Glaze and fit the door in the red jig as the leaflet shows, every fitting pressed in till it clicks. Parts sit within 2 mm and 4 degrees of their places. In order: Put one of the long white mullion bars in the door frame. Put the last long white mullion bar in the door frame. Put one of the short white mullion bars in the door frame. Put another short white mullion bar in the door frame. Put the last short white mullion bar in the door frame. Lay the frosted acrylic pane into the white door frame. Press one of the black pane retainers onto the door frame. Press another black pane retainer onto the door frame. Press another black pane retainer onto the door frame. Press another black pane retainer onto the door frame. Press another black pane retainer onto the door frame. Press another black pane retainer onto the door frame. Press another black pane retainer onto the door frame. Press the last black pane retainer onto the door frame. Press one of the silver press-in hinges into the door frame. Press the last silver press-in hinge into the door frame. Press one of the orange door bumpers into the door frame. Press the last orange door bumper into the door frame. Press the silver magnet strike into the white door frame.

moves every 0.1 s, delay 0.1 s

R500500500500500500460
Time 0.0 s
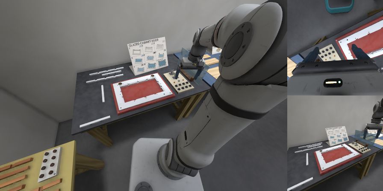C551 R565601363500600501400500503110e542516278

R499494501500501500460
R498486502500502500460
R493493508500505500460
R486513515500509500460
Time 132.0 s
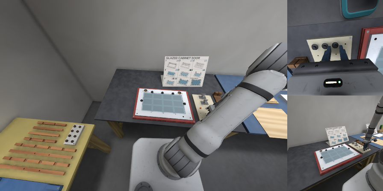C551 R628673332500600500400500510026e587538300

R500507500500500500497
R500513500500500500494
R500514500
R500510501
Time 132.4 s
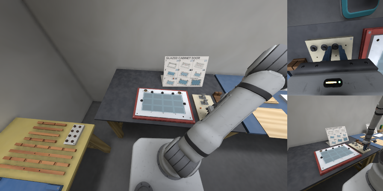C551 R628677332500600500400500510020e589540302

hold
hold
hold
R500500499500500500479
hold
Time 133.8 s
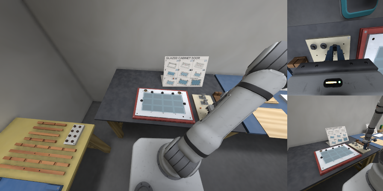C551 R623670333500600500400500510011e583535300

R449493506
R446499506
R445501506
R445500507
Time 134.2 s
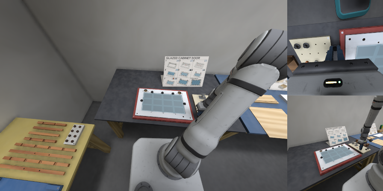C551 R601669335501600499400501510011e571530301

R445500507
R444500506
R445500506
R445500506
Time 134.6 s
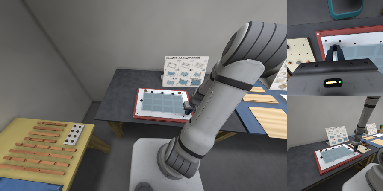C551 R578669338501600499400501510011e559527303

R445500507
R445500507
R444501506
R445501506
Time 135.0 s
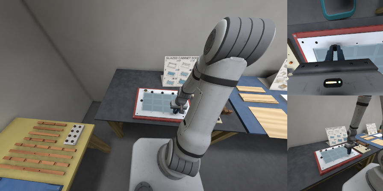C551 R555669341500600500400500510011e547526305

R445500506
R445500507
R444500507500500500500
R446501507
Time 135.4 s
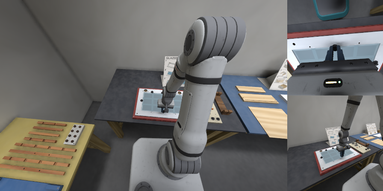C551 R532669343501600500400501510011e534526306

R450501507
R460503506
R473507503
R486508502
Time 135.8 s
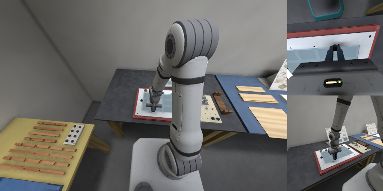C551 R515670345501600500400501510011e525528308

R495505501
hold
hold
hold
R500501500
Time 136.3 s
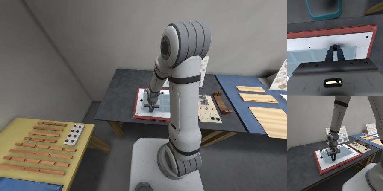C551 R514672346500600500400500510011e524529310

R500502500
R500504499
R500505499
R500506499
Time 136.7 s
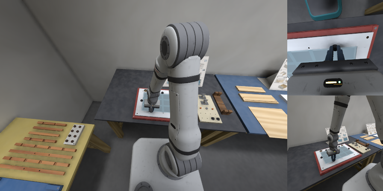C551 R514673345500600500400500510011e523529311

R500506500
R500506500
R500506500
R500506500
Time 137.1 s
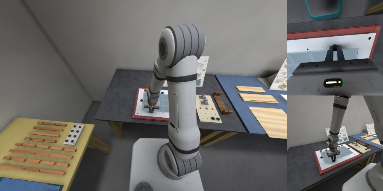C551 R514676345500600500400500510011e523531313

R500506500
R500508500
R500511500
R500500500
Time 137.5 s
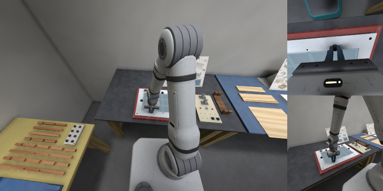C551 R514676346500600500400500510012e522532315

hold
hold
hold
hold
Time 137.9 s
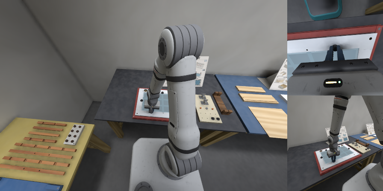C551 R514676345500600500400500510011e523531314

hold
R500498500
hold
hold
R500500500
hold
hold
hold
R500500500500500500512
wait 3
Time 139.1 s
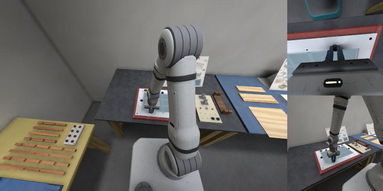C551 R514676346500600500400500509018e523531314

hold
hold
R501495499
R502485499
R510479499
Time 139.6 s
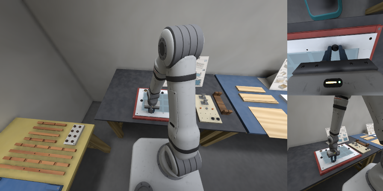C551 R514675345500600500400500510023e524530311

R527485497500500500503
R542494495
R550499495
R552500494
